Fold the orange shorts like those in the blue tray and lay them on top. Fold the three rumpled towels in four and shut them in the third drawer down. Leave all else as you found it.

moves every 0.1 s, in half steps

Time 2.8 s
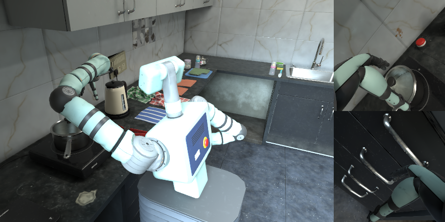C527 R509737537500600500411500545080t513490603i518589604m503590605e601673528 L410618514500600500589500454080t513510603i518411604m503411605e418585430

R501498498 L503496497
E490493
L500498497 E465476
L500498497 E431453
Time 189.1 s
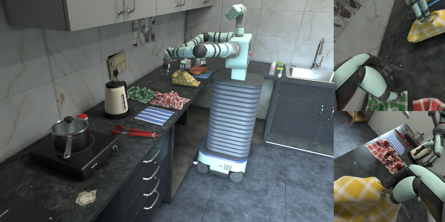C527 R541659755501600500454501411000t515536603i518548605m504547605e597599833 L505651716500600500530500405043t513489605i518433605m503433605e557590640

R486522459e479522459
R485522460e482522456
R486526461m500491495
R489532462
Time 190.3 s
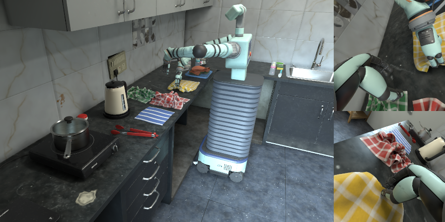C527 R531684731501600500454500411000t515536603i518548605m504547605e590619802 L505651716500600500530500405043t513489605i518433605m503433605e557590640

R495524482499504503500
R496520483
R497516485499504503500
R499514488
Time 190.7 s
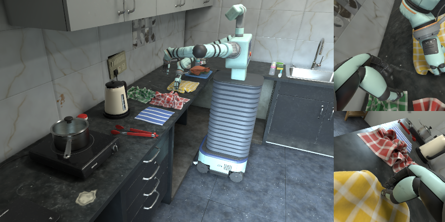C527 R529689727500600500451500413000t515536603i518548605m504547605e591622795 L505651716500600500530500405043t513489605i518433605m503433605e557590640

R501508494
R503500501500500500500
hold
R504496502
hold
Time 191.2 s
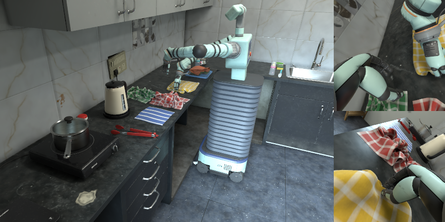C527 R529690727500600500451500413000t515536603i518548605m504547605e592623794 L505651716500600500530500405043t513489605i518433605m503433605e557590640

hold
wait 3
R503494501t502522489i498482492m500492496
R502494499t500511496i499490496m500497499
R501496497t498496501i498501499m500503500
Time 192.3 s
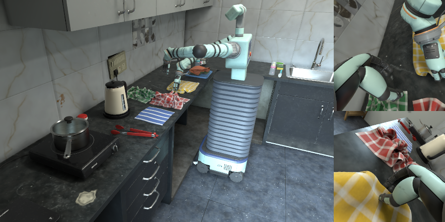C527 R528690725500600500451500413015t513525605i518553605m503553605e592624791 L505651716500600500530500405043t513489605i518433605m503433605e557590640

R499494496t500494500i500506500m500506500
R500492493i500505500
R499488491
R499484491
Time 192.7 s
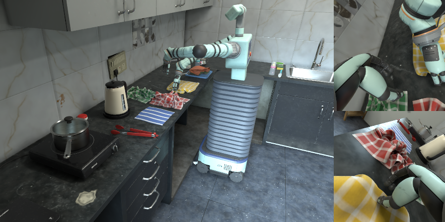C527 R527689723500600500451500413026t513520605i518559605m503559605e592623788 L505651716500600500530500405043t513489605i518433605m503433605e557590640

R500478493500502500500t500498500i500502500m500501500
R503468501500508500500
R510460510501512502500t500498500i500502500m500502500e483462536
R515452519501514502500t500498500i500502500
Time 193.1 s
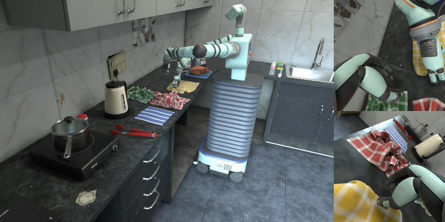C527 R528682724499600500446500416030t513518605i518561605m503561605e590618792 L505651716500600500530500405043t513489605i518433605m503433605e557590640

R520446525500516500500t500498500i500502500m500503500
R520448530500516500500t500497500i500502500
R521456531499514498500i500502500m500502500
R524468535499516498500
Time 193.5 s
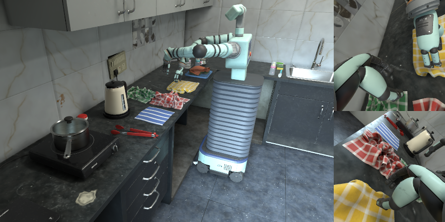C527 R532672730499600500436499423035t512516605i518563605m503563605e588606803 L505651716500600500530500405043t513489605i518433605m503433605e557590640

R522476536500520500500m500501500
R521478541502522499500
R523480545501522497500t500499500i500501500m500501500e506464537
R525482548499522498500
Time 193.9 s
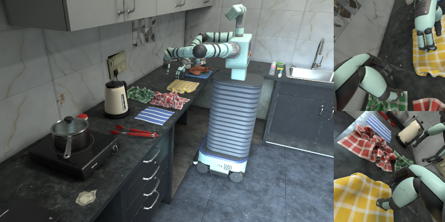C527 R536668739500600500424500435036t512515605i518564605m503564605e589597813 L505651716500600500530500405043t513489605i518433605m503433605e557590640

R526482552500522500500t500499500i500501500m500501500
R527484557502520499500
R528484559502520499500t500499500i500501500m500501500
R528486563500522500500
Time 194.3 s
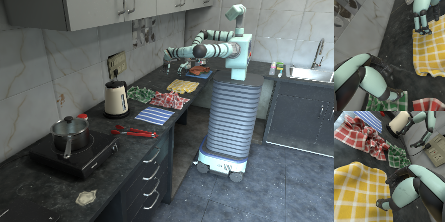C527 R542665752499600500414499449038t512514605i518565605m503565605e592593824 L505651716500600500530500405043t513489605i518433605m503433605e557590640

R530486566500522500500t500498500i500501500m500501500
R531486571501522497500
R532488575501522497500i500501500
R534490579502522499500
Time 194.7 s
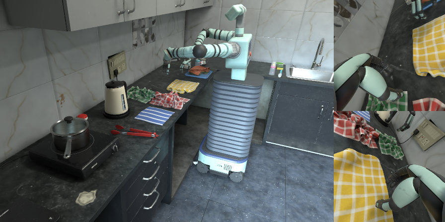C527 R549662768499600500407499464040t512513605i518566605m503566605e600590837 L505651716500600500530500405043t513489605i518433605m503433605e557590640

R534492583502520499500i500501500m500501500e543484556
R535492587502520499500
R537492591502522499500t501499500i500501500m500501500
R540494594501522497500
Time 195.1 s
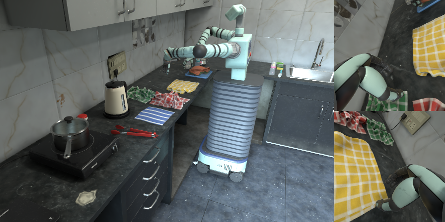C527 R557661787499600500402499480041t513512605i518567605m503567605e611588850 L505651716500600500530500405043t513489605i518433605m503433605e557590640

R540496598501522497500i500501500m500501500
R540496601500522500500t500499500
R537498598502520499500e576488545
R524498561502512499500e543490521
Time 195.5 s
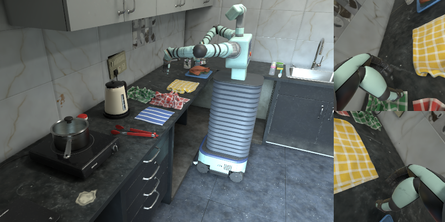C527 R565660808499600500400499495043t513511605i518567605m503567605e629586862 L505650716500600500530500405043t513489605i518433605m503433605e557590640

R509498520e514496507
Re500500500
hold
hold
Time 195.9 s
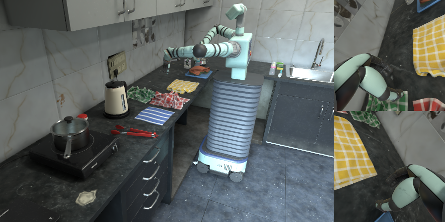C527 R565661809500600500400500496043t513511605i518567605m503568605e631585863 L505651716500600500531500405043t513489605i518433605m503433605e557589640

hold
hold
hold
B499504500
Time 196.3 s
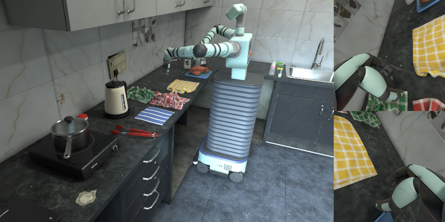C527 R565661809500600500400500496043t513511605i518567605m503568605e631585863 L505651716500600500530500405043t513489605i518433605m503433605e557589640

B497509500
B496513500
B495517500
B493521499
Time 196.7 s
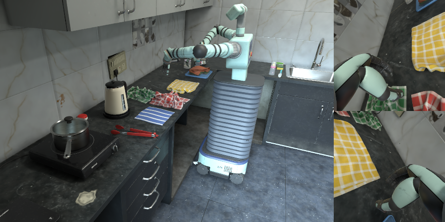C527 R564661802500600500400500496043t513511605i518567605m503568605e630585857 L504651709500600500530500405043t513489605i518433605m503433605e557589634

B492525499
B491530500
B490534500
B488537499
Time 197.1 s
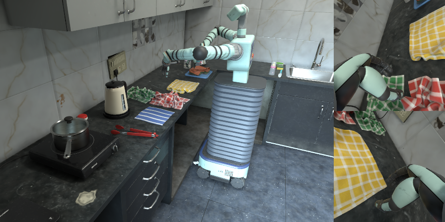C527 R563661788500600500400500496043t513511605i518567605m503568605e629585844 L503651695500600500530500405043t513489605i518433605m503433605e555589621

B487541499
B486545500
B485548499
B485550499
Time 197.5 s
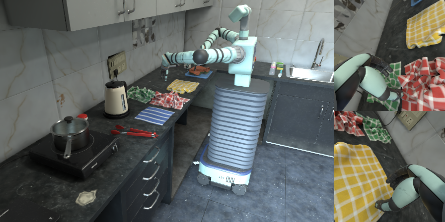C527 R561661766500600500400500496043t513511605i518567605m503568605e627585823 L501651674500600500530500405043t513489605i518433605m503433605e553589600

B484553499
R502498499 B482557499
B482559499
B481561499
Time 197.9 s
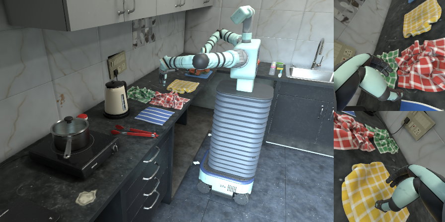C527 R558661740500600500400500497043t513511605i518567605m503568605e625585797 L498651648500600500530500405043t513489605i518433605m503433605e550589575

B480564499
B480566499
B480566499
B479567499
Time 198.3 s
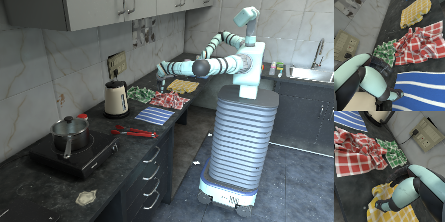C527 R555661709500600500400500497043t513511605i518567605m503568605e622585767 L494651617500600500529500404043t513489605i518433605m503433605e546589545

B478569499
B478569499
B479570499
B479570499
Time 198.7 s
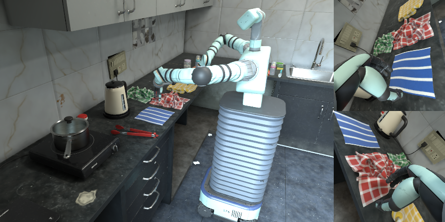C527 R552660677500600500400500497043t513511605i518567605m503568605e619585735 L491651585500600500529500404043t513489605i518433605m503433605e542589513

B478570499
B478569499
B479568499
B479568499
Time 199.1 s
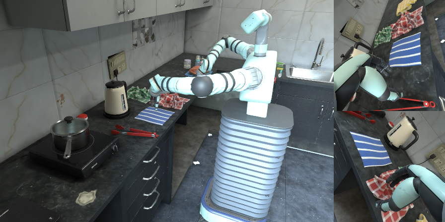C527 R548661645500600500400500498043t513511605i518567605m503568605e615585702 L487651553500600500529500404043t513489605i518433605m503433605e538589481

B480566499
B480565499
B480563499
B481561499
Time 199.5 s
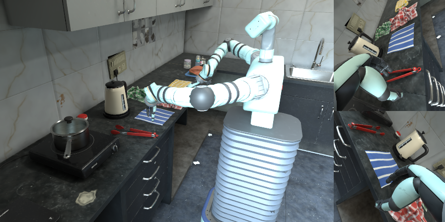C527 R545661615500600500400500498043t513511605i518567605m503568605e612585672 L483651524500600500528500404043t513489605i518433605m503433605e534589451

B482559499
B483557499
B484553500
B484550500
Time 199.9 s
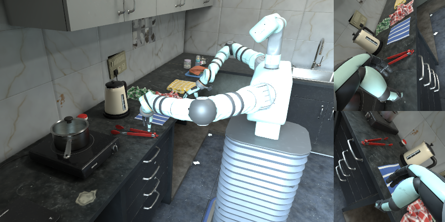C527 R542661590500600500400500498043t513511605i518567605m503568605e609585646 L480651498500600500528500404043t513489605i518433605m503433605e531589425

B485547499
B486545499
L504496502 B487541499
B489537499
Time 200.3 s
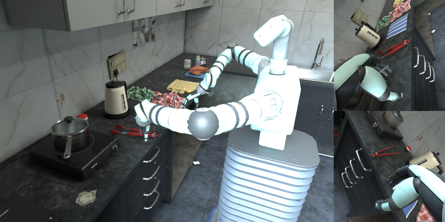C527 R540660570500600500400500498043t513511605i518567605m503568605e607585625 L477651478500600500528500404043t513489605i518433605m503433605e528589404

B490533500
B491529500
B492525499
B494521499
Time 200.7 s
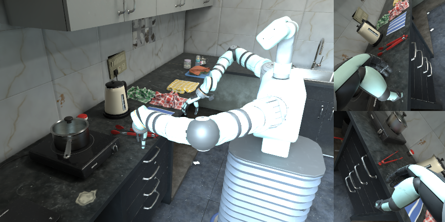C527 R538661557500600500400500499043t513511605i518567605m503568605e605585611 L476651466500600500528500404043t513489605i518433605m503433605e526589390

B495517500
B496513500
B497508500
B499504500
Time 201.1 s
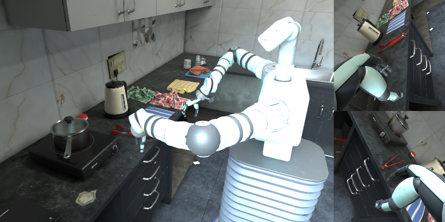C527 R537661552500600500400500499043t513511605i518567605m503568605e605585605 L475651460500600500528500404043t513489605i518433605m503433605e525589384

hold
hold
hold
hold
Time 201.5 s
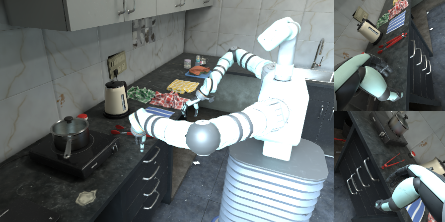C527 R537661552500600500400500499043t513511605i518567605m503568605e604585604 L475651461500600500528500404043t513489605i518433605m503433605e525589384

hold
E511506
E530518
E547528
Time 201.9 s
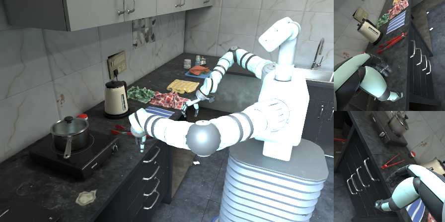C527 R537661552500600500400500499043t513511605i518567605m503568605e604585604 L475651461500600500528500404043t513489605i518433605m503433605e525589384

E547528
hold
hold
hold
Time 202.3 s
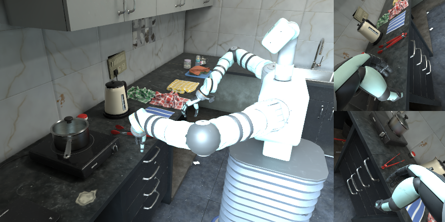C527 R537661552500600500400500499043t513511605i518567605m503568605e604585604 L475651461500600500528500404043t513489605i518433605m503433605e525589384

hold
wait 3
R503500501 L503498501
R503506501e502518504 L503506501e496516502
R502514499e501536506 L502516499e497532499
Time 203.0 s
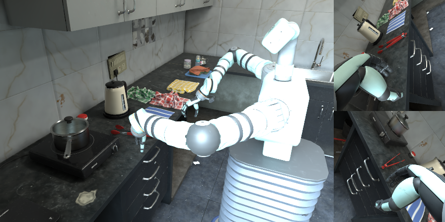C527 R537661552500600500400500499043t513511605i518567605m503568605e605587605 L475652461500600500528500404043t513489605i518433605m503433605e525591384

R502524499e501548508 L502524499e495542498
R500532500e500556509 L501532502e495548498
R503542501500500500500e498562510 L501540502e493552499
R503550501e496568511 L502548499499500498500e493556499
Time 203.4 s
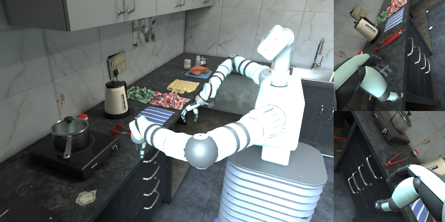C527 R537668552500600500400500499043t513511605i518567605m503568605e605599607 L475659461500600500528500404043t513489605i518433605m503433605e524601383

R501544502500500500500e496566511 L502544499e493554499
R502540499e496560511 L503540501e495550498
R504538498e495556509 L504538500e495546498
R503534501500500500500e495550509 L504534498e493542499
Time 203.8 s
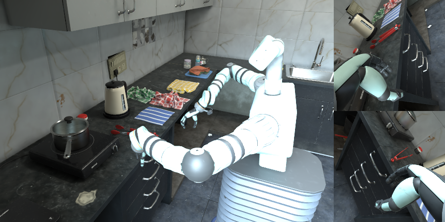C527 R537680552500600500400500499043t513511605i518567605m503568605e604613609 L475671461501600499528499404043t513489605i518433605m503433605e523612382

R503536501e493552510 L502534499e493544499
R502540499e491556508 L501538502e491548500
R502538499e491554508 L501538502e493546499
R502536499e493554510 L503538501e493544499
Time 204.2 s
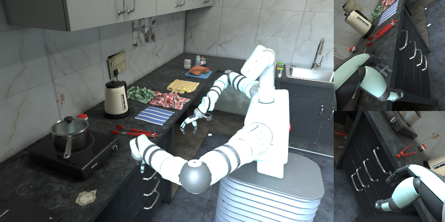C527 R537689552501600500400501498043t513511605i518567605m503568605e602625611 L475680461501600499528499404043t513489605i518433605m503433605e522621381

R502536499e493554510 L504536498e493542499
R502536499e491552508 L504534498e491540500
R503536501499500498500e491550508 L502534499e491540500
R503534501e491550510 L503534501e491540500
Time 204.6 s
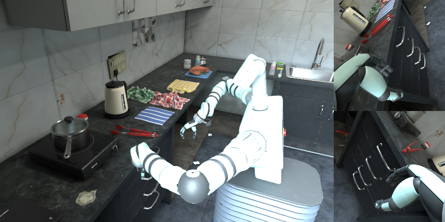C527 R537698552501600500400501499043t513511605i518567605m503568605e601636613 L475689461501600499528499404043t513489605i518433605m503433605e521630380

R502536499e489554509 L501534502e491540500
R501538497e491570508 L503538501e491542500
R501536497e497590508 L502534499e491540500
R502540499e503606507 L502532499e492538501
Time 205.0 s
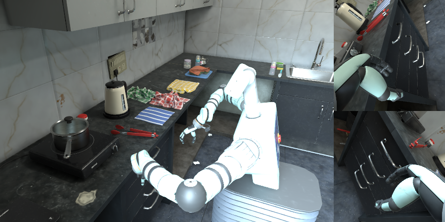C527 R537707552502600500400502499043t513511605i518567605m503568605e599652615 L475697461501600500528499404043t513489605i518433605m503433605e520638380

R501548502499500498500e502604505 L502534499e492538501
R502556504498500495500e495584504 L503532501e492536501
R501564502498500495500e490572507 L502532499e492534501
R498570501497500493500e485570506 L502534499e495534502
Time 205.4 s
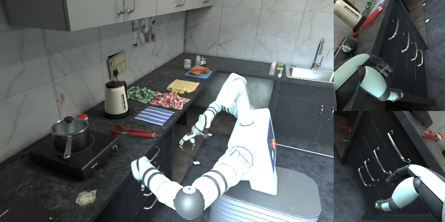C527 R537720552505600498400505498043t513511605i518567605m503568605e599671617 L475705461501600499528499404043t513489605i518433605m503433605e519645379

R498572501497500493500e485570505 L504534500e495532502
R500570500497500493500e485566506 L504530498e495528504
R502560499497500493500e484558507 L502522499e498520505
R503542501498500495500e482548510 L502514499e499512507
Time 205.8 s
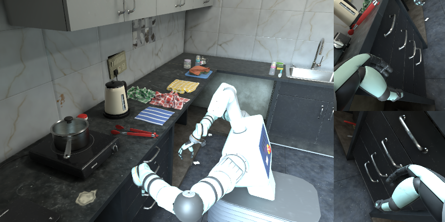C527 R537736552511599495401511498043t513511605i518567605m503568605e595686618 L475713461501600499528499404043t513489605i518433605m503433605e519649380

R503524501e490530507 L504504500501500502500
hold
hold
L503500497
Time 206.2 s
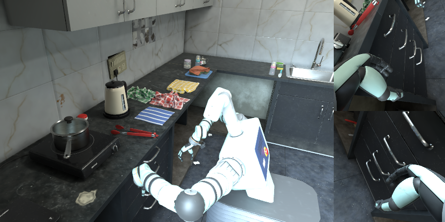C527 R537738552512599495401512498043t513511605i518567605m503568605e594689619 L475713461499600500528500404043t513489605i518433605m503433605e520648380

hold
hold
R493518503500504504500
R486536504500506511500t500501500
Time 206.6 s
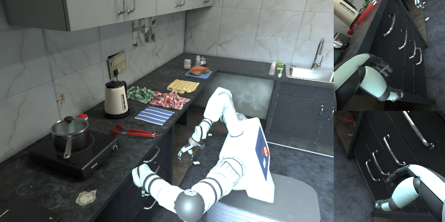C527 R536740553510599495401510499043t513511605i518567605m503568605e595691619 L475713461500600500528500404043t513489605i518433605m503433605e520649380

R484542503501508513500i500499500m500499500
R483542501501508513500i499500500m501500500
R484540498501508513500t500505499i500497500m500499500
R484536498501508513500t500501500i500498500m500498500
